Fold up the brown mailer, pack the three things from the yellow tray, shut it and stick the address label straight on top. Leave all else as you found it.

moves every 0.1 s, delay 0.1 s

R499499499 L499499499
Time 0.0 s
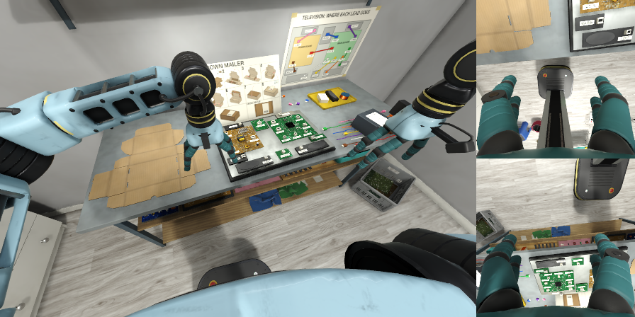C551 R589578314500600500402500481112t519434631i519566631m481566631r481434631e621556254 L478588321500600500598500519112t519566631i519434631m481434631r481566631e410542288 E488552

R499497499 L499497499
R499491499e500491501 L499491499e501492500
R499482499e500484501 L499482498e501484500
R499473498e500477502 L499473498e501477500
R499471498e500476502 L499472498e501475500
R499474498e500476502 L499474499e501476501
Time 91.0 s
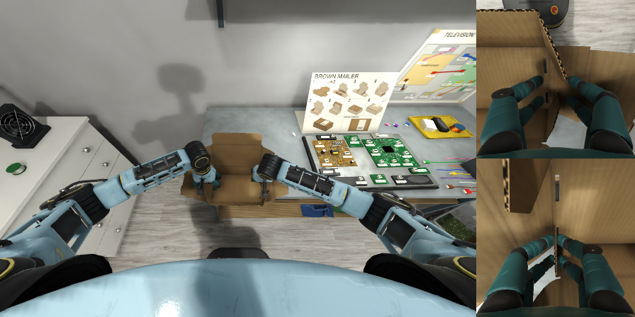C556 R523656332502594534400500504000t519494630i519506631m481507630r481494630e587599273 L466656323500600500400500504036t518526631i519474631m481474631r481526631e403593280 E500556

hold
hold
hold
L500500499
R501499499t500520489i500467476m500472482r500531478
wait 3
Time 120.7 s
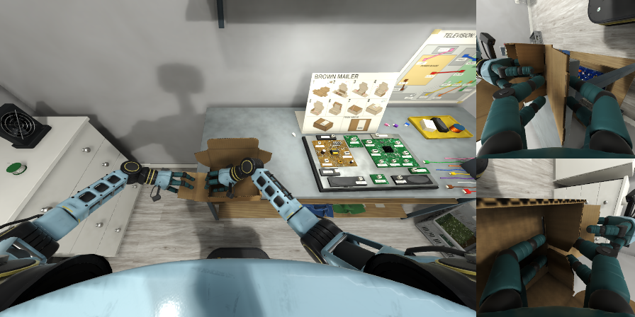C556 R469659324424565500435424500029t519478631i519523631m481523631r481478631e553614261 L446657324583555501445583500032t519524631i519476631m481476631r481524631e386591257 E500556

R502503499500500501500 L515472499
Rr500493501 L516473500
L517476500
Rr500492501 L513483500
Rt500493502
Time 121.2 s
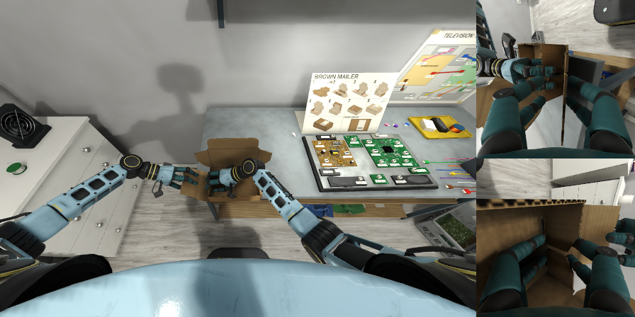C556 R470659324423564500436423500030t519477631i519523631m481523631r481477631e553614261 L452647324583556501444583500032t519524631i519476631m481476631r481524631e383587257 E500556

R502504499 L504496499
hold
L501499499
hold
R500501499500500499500 L499499499
R496495499500500497500t500493501 L497497500
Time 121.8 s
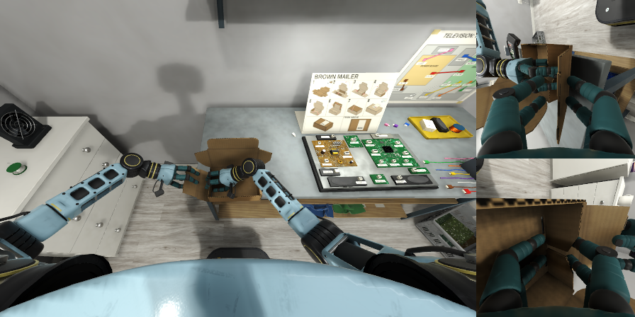C556 R470659324424564500436424500030t519477631i519523631m481523631r481477631e553614261 L453646324583555501445583500032t519524631i519476631m481476631r481524631e383587257 E500556

R495485499500500493500r500493502 L492493500
R499471499501500488500 L486486499
R508462499501500484500t500501499i500499500m500498499r500500499 L480484499
R520461499501500480500t500509498i500492498m500491497r500511497 L476485500
R533468499501500478500t500505499i500500501m500500499r500506499 L473492503501499500500
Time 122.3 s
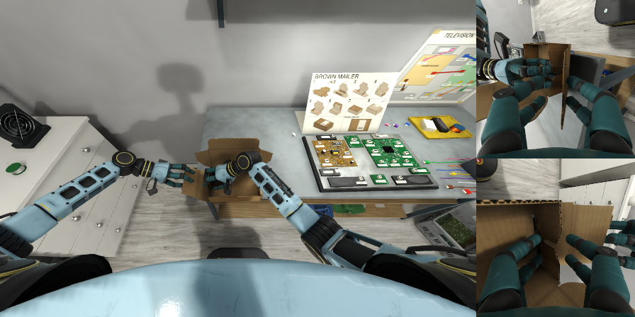C556 R471649324435576500424435499031t519474631i519521630m481521631r481473631e554613264 L446642324583555501445583500032t519524631i519476631m481476631r481524631e380583255 E500556

R544479500500500477500t500506498i500493498m500493498r500510497 L470502508503496500500
R552492501500500477500t500500501i500504501m500504501r500500501 L469513511505492500500
R555505501500500477500t500499500 L471521512506490501500
R552518501500500480500r500497501 L476526510507490501500
R545529500500500485500 L484527507507490501500e504509495
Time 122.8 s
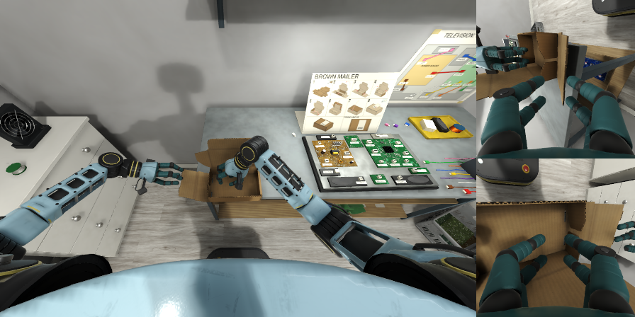C556 R490647324461592500408461499029t519477631i519522631m481522631r481478631e562611268 L435647328583555512445583500032t519524631i519476631m481476631r481524631e380584253 E500556

R535536500500500490500 L493525504507490501500e503508493
R524538499 L500521501506490501500
R515534499 L504516499506491501500
R508526499 L506510498505493500500
R504517499 L511505498504494500500
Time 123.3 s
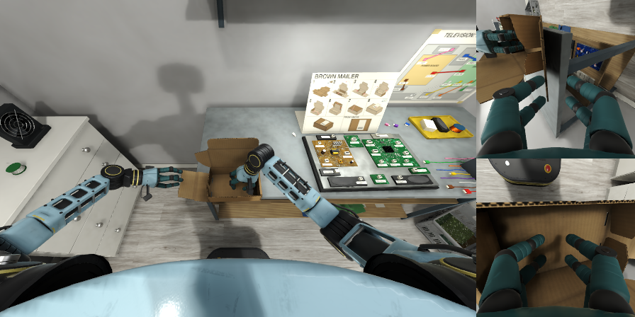C556 R500660324469595500405469499030t519477631i519523631m481523631r481477631e566611266 L433655330580553527445583500032t519524631i519476631m481476631r481524631e381586249 E500556

L518501500503496500500
Rt500499501 L524497502502496499500
Rr500497501 L528494503502497498500
Rt500497502r500496502 L529491503502497497500
Rt500496502r500495502 L529489502502498496500
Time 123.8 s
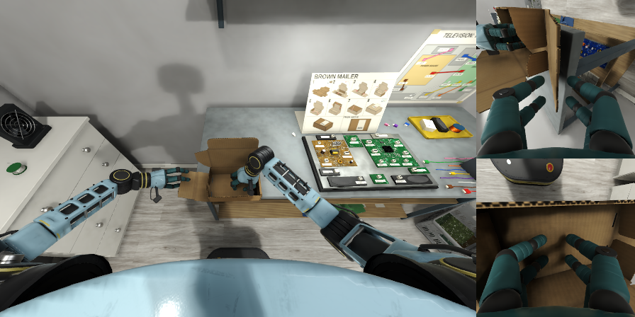C555 R500661325470595500405470499027t519480630i519523631m481523631r481481630e566611266 L442654331580551533446584500032t519524631i519476631m481476631r481524631e381588249 E500556

Rr500494502 L530488502501498495500
Rt500495502r500493502 L531488502501498494500e504505501
Rt500494503r500492502 L532489502502497493500e506508501
Rr500492502 L533491502502497492500e508511501
Rt500493503r500491502 L533493502501498496500
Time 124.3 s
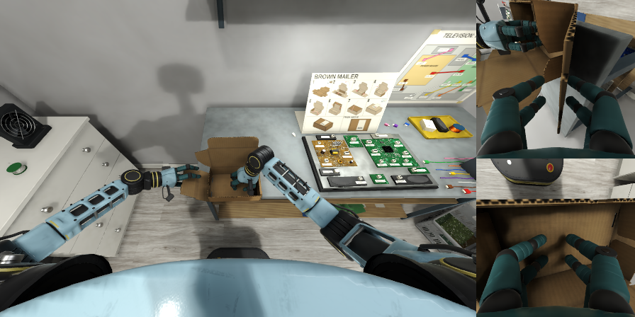C555 R500661325470595500405470499028t519479631i519523631m481523631r481479630e566611267 L454649332582544536453588500032t519524631i519476631m481476631r481524631e384591249 E500556

L531495503501499503500
Rt500493502r500491502 L527496502501498511500
Rt500493502 L521498502502497517500
Rt500493502 L516499501503496520500
Rt500493502r500492502 L513500500504495520500
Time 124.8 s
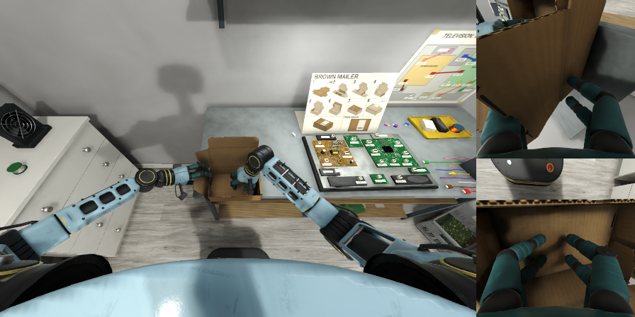C555 R500661325470596500404470499029t519478631i519523631m481523631r481478631e566611267 L464648333574554539441581500033t519524631i519475631m481476631r481524631e382586256 E500556

L511499499505495520500e497490512
Rt500492502 L510499499506495520500i500502500e503504502
Rr500491502 L508499500508494521500t500499501
L506501500510492522500
L504502500512491522500
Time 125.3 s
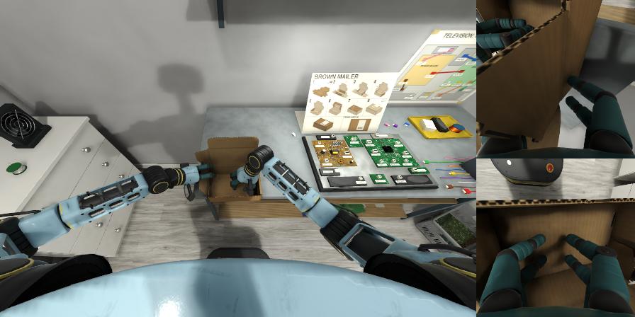C555 R500661325470595500405470499029t519478631i519523631m481523631r481478631e566611267 L467648332554570547421561501032t519524632i519476631m481476631r481524631e383586258 E500556

L504504499514491523500i500500501
Rt500491502 L504507499515491523500
Rr500490502 L504510498516492523500t500500499
L504513497517492521500t500499499
Rr500489503 L504515497517494518500t500495499
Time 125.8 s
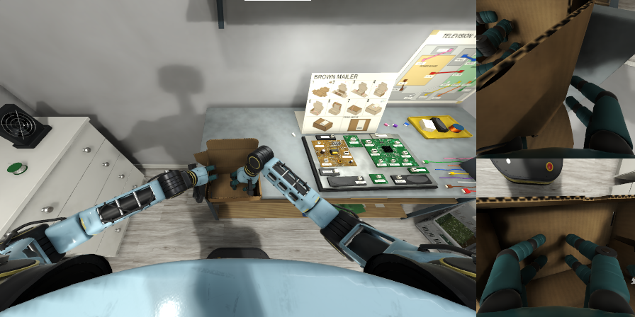C555 R500660325470595501405470499029t519478631i519523631m481523631r481478630e566611267 L468648333526575561406534499038t518531632i519476632m481476631r481527631e391597258 E500556

Rr500489503 L506516497518496515500t500491499
Rt500491501 L506516497518497513500t500488498i500500499r500493499
Rr500494502 L503514498515498511500t500494499
L503519498511498508500
L503521499510499505500t500494499
